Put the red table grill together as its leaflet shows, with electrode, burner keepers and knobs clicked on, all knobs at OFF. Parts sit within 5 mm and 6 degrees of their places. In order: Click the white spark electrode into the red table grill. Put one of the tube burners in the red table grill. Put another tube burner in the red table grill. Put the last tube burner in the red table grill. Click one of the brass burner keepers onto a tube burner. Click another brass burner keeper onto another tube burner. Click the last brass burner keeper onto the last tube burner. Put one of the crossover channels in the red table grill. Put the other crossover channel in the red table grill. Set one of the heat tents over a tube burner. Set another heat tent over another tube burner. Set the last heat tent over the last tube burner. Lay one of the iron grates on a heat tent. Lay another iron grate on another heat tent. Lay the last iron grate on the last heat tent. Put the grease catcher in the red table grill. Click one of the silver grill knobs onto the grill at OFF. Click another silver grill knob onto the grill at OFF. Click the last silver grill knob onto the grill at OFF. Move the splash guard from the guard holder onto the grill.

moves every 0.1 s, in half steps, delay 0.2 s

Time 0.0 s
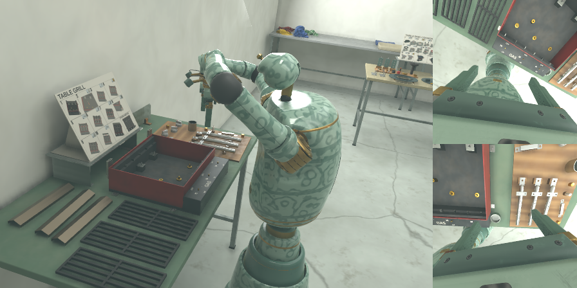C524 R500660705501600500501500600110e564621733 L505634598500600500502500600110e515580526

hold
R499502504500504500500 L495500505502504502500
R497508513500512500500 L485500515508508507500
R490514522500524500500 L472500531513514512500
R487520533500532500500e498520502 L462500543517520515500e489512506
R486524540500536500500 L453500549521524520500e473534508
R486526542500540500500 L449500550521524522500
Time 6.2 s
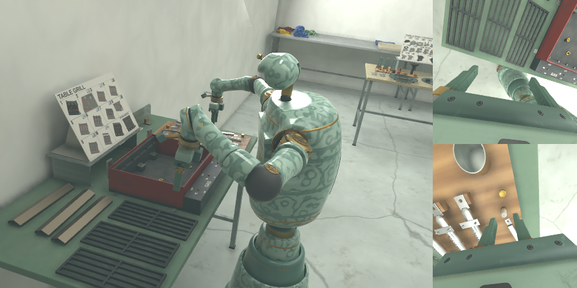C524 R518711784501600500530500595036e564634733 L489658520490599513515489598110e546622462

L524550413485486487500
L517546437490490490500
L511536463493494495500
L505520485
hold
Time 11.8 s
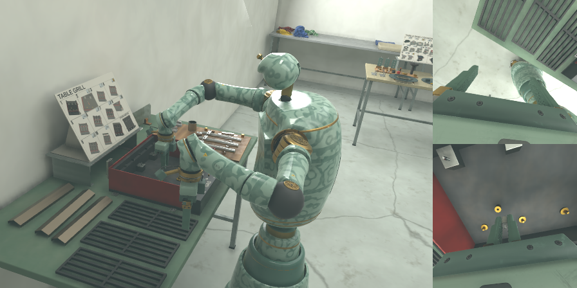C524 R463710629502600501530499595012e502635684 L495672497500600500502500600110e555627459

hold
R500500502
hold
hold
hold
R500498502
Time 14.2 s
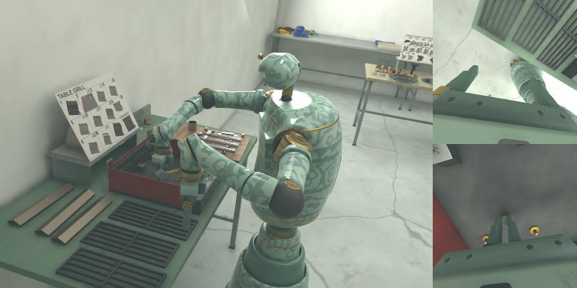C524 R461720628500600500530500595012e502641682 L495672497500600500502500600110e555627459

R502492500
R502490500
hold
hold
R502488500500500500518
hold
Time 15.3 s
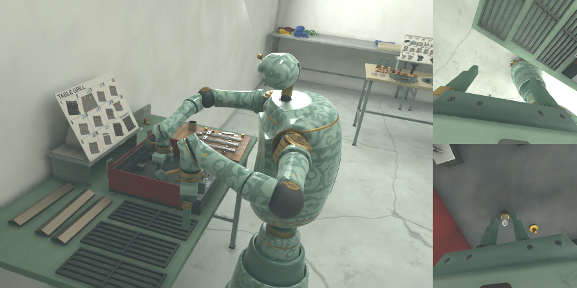C524 R462719628501600500530499595030e502640683 L495672498500600500502500600110e555627459

R509438512
R519430533
R533432558
R546442582500498500514
R553458595
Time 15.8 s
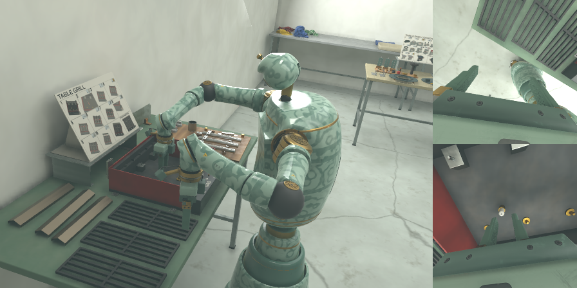C524 R464704633500600500530500595030e506630692 L495672497500600500502500600110e555627459

R556472599
R558482600
R558488602
R559494604502498498500
R559500604
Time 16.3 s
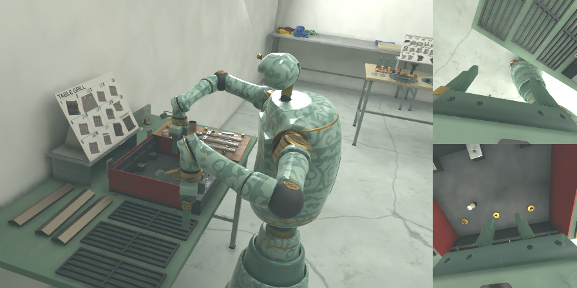C524 R480695660499600500529500596044e524626715 L495672497500600500502500600110e555627459

R559504604
R559508604
R559512604
R558516602502498498500
R558520600
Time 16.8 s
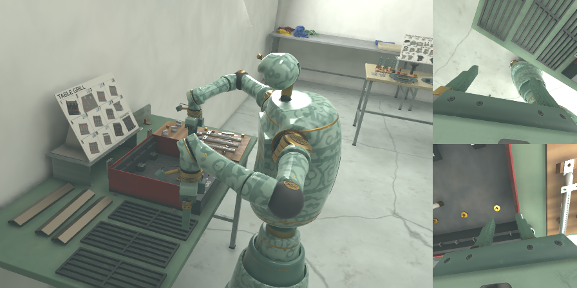C524 R495696686500600500528500596044e551630730 L495672498500600500502500600110e555627459

R557524603
R556530601
R553538595
R551546587
R539548569502498500500e549512498 Le500498500
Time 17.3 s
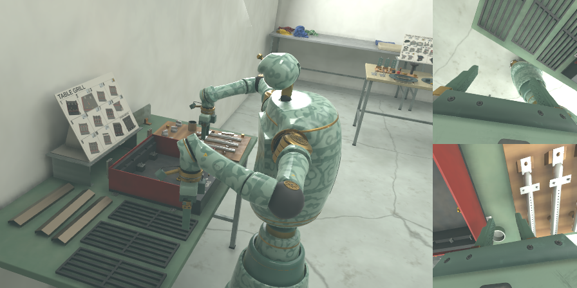C524 R510703712500600500527500596044e576633734 L495672498500600500502500600110e555627459

R523542542
R510528516
R505514505
hold
hold
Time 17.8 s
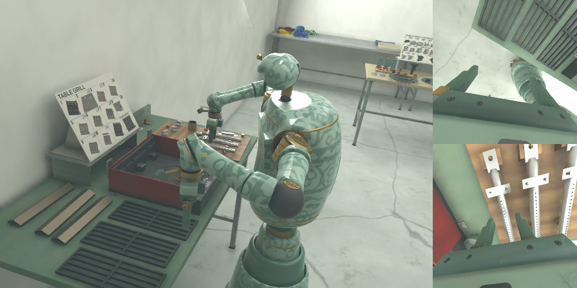C524 R516712722501600500526499596044e582635734 L495672498500600500502500600110e555627459

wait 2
R500498498
hold
R500500498
R500500498
hold
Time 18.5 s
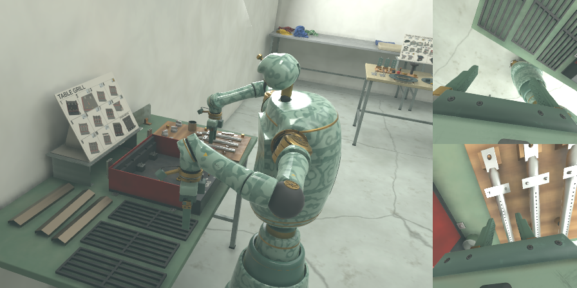C524 R515712722501600501527499596044e582635734 L495672498500600500502500600110e555627459

hold
R500512500
R500526500498500502500
R500534500
R502536500
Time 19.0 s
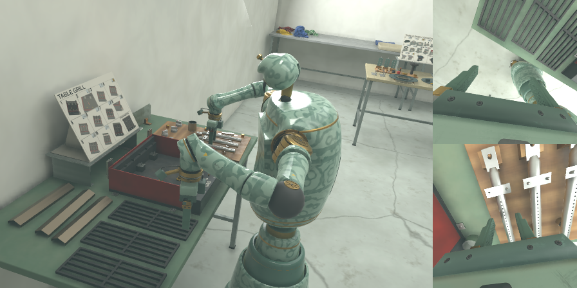C524 R515716721500600500527500596044e581635734 L495672498500600500502500600110e555627459

R502530500500498500500
R502522500
R500512500
hold
hold
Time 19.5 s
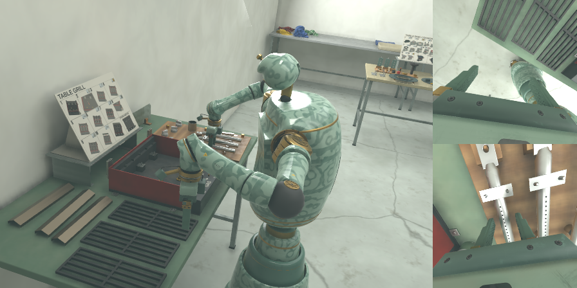C524 R515722721500600500526500597044e579635734 L495672498500600500502500600110e555627459

R502498500500500500460
R502498500500500500460
R500498500500500500470
hold
R500496500
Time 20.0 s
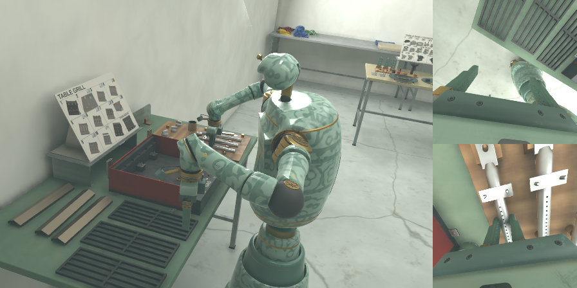C524 R515722721500600500526500597021e579635734 L495672498500600500502500600110e555627459

R500480500
R500462500
R499444496
R495432487
R483422467
R470420445500502500500
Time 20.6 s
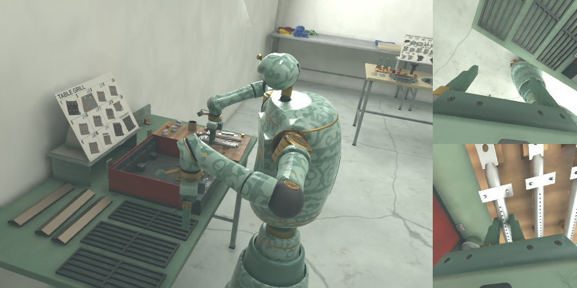C524 R515711720500600500526500597021e582634734 L495672498500600500502500600110e555627459

R458430425
R453442412
R449456404
R447466403e402484490
R446474401e393474480
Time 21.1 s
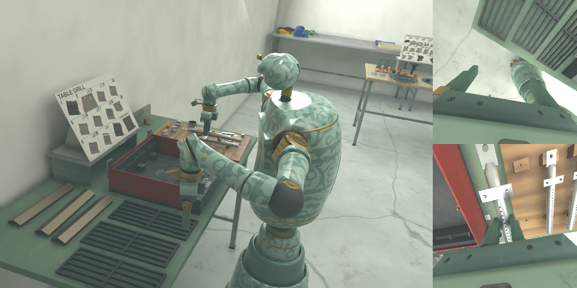C524 R503694699500600500527500596021e568632734 L495672498500600500502500600110e555627459

R444478401498502500500e393476469
R446484401e396480463
R446490399
R444494399
R444496399500502500500
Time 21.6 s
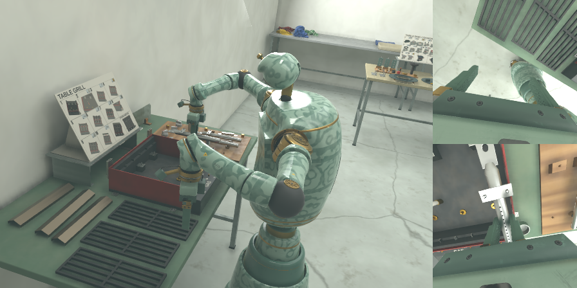C524 R489690676500600500528500596021e540626726 L495672498500600500502500600110e555627459

R446500399
R446504399
R446510399
R446512399
R446518399
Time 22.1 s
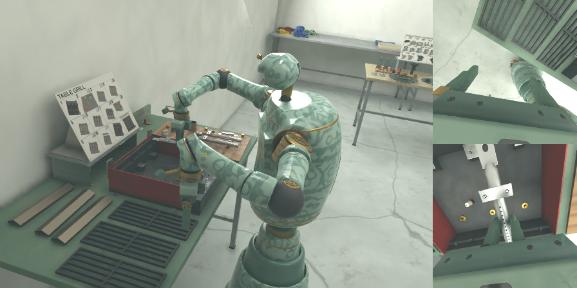C524 R473691647501600501529499596021e516624706 L495672498500600500502500600110e555627459

R444522401498502502500
R445528405
R448536409
R454548416
R460556427
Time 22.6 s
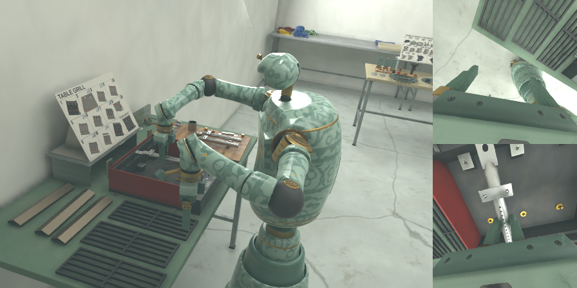C524 R458699622501600501530499596021e501629681 L495672498500600500502500600110e555627459

R474552454
R487540478
R495522495498502500500
hold
hold
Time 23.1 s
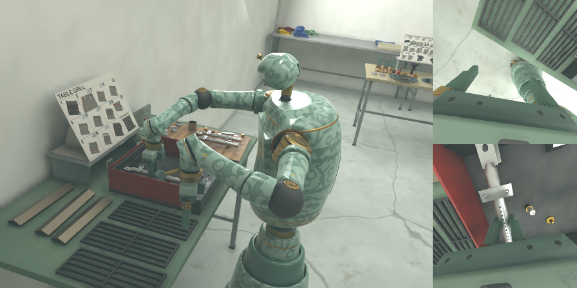C524 R454709613501600501530499595021e498637667 L495672498500600500502500600110e555627459

hold
hold
R502498502
R503498503
hold
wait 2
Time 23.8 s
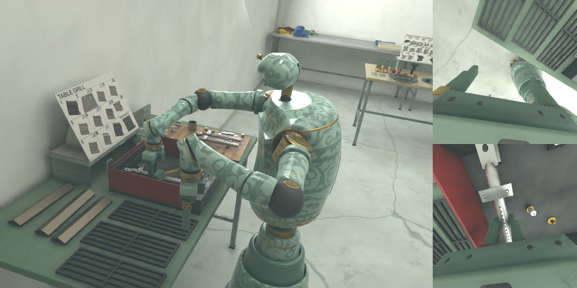C524 R454710614501600500531500595021e498637668 L495672498500600500502500600110e555627459

R500514500
R500528500
R500532502
R500526502
R500520500
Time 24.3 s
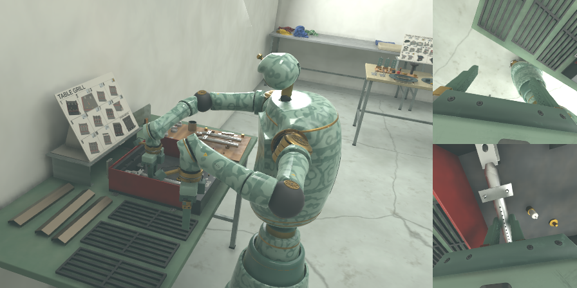C524 R453714614501600500530499595021e498640667 L495672497500600500502500600110e555627459

R502518500
R502516500
R500514500
hold
hold
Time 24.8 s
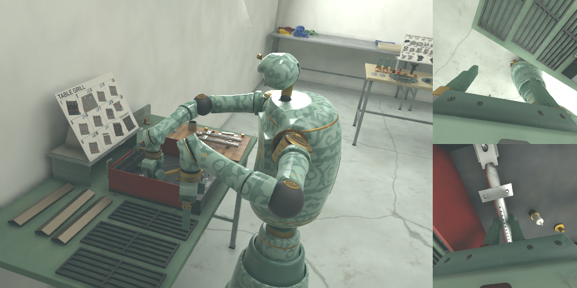C524 R453720614501600500530499595021e498644666 L495672498500600500502500600110e555627459

R502500502
hold
R502502502500500500517
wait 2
R500498500
R500494500
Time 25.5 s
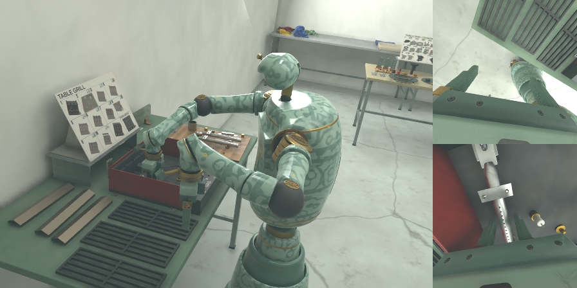C524 R454720614501600500530499595038e498644666 L495672498500600500502500600110e555627459

R500480500
R502464502
R506446511
R514434526
R527434551500498500500
R540440575500498500500
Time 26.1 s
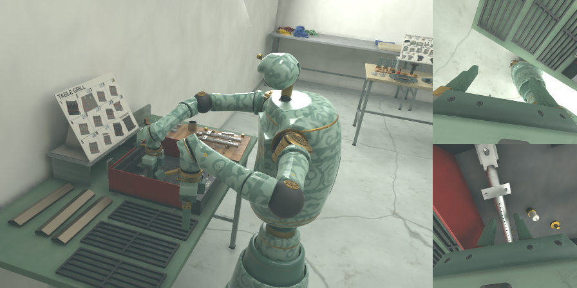C524 R455710616500600500530500595038e498637671 L495672497500600500502500600110e555627459

R546454590e534458601
R549466596500500498506
R551474597
R554480601502498498500
R555484603
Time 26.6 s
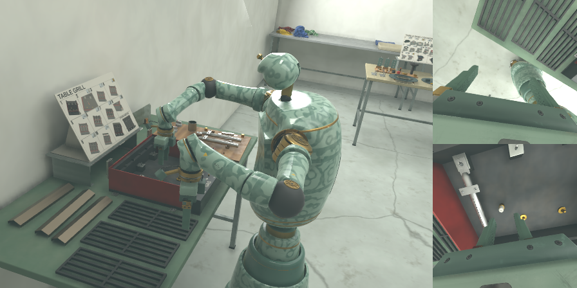C524 R466698638499600499530501595044e508628696 L495672497500600500502500600110e555627459

R554490601
R552492601
R552496601
R555498603
R555500603500498500500
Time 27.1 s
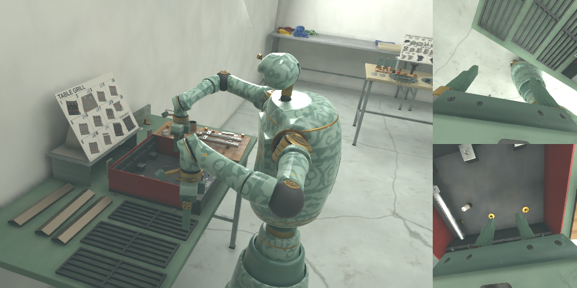C524 R480695664500600500529500596044e527627718 L495672498500600500502500600110e555627459

R555502603
R555506603502498498500
R555508603
R553508603
R552510601
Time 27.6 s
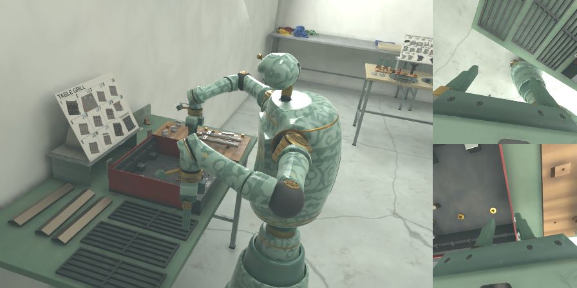C524 R493696688500600499527501596044e553631731 L495672498500600500502500600110e555627459

R554512601
R554516601
R552520599502498500500
R551522597
R551526597e562512495 Le500498500
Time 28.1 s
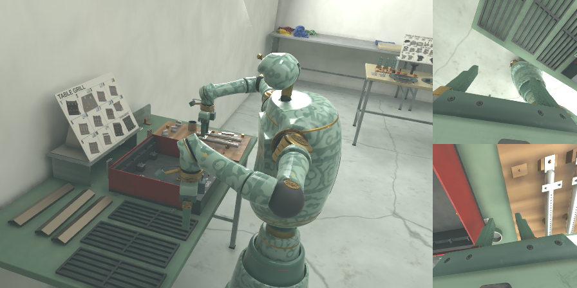C524 R508700717500600499527501596044e577633734 L495672498500600500502500600110e555627459

R548534592e552512495
R541540579e536508496
R528540555e518504498
R514532530e506504501
R506518511
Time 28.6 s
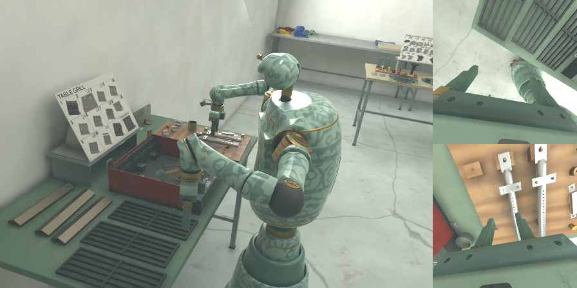C524 R519708737500600499526501596044e589635733 L495672498500600500502500600110e555626459

hold
hold
hold
hold
hold
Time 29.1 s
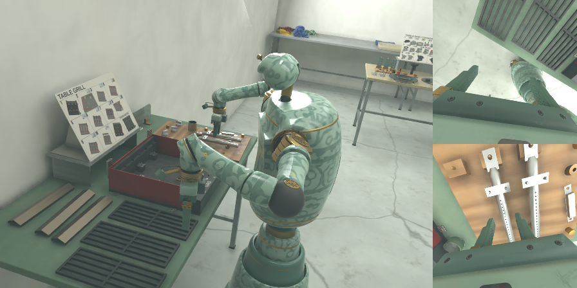C524 R521711740500600500526500596044e589635733 L495672498500600500502500600110e555627459

R500500498
hold
R500500498
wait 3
R500512500
R500528500
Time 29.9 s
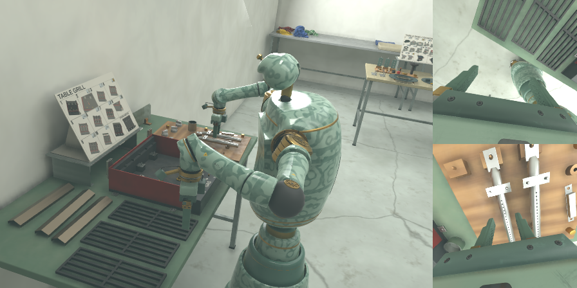C524 R520712739500600500526500596044e589635733 L495672498500600500502500600110e555627459

R500538502
R500538502
R500532500
R502524500500498500500
R502512500
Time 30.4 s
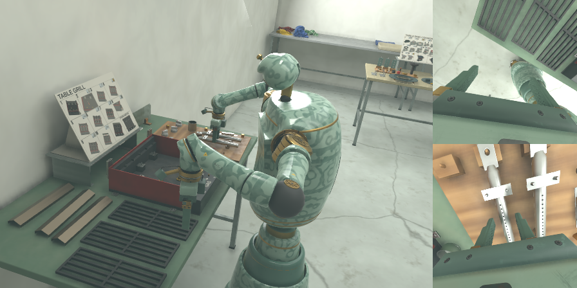C524 R520721739500600500526500596044e585635734 L495672498500600500502500600110e555627459

hold
R500500500
R500500500500500500460
R500500500500500500460
R500498500500500500467
hold
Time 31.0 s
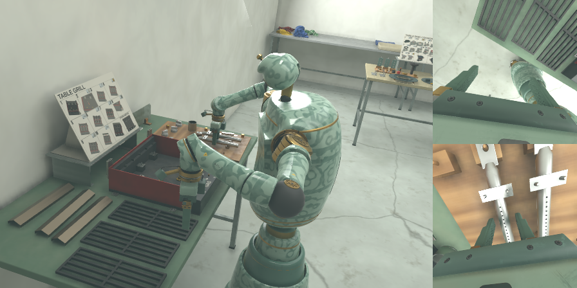C524 R520722739500600500526500597021e584635734 L495672498500600500502500600110e555627459

R500496500
R500480500
R500462498
R496448491
R489442478
R474438454500502500500e495500503
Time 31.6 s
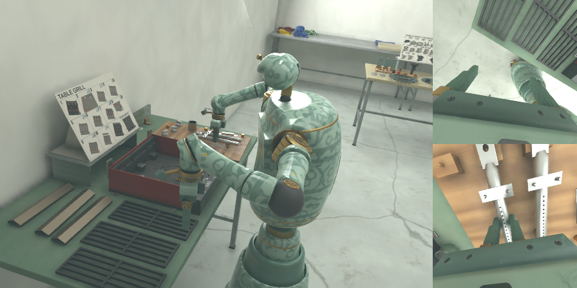C524 R520717739500600500526500597021e587635733 L495672498500600500502500600110e555627459

R461438431e474498503
R452444416e456496505
R448452411
R446460407
R445464405498502500500
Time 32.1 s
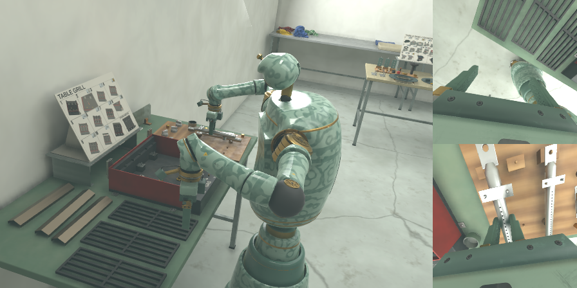C524 R511702724500600500527500596021e579634734 L495672498500600500502500600110e555626459

R445470405
R445472405
R445476405e404480482
R445478403e405476475
R445482403500502500500e403480467
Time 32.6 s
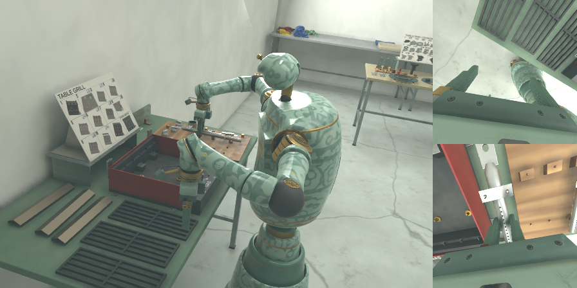C524 R495693697500600500528500596021e557630732 L495672498500600500502500600110e555626459

R445486403
R445490403
R445496403
R445504403
R445512403498502502500
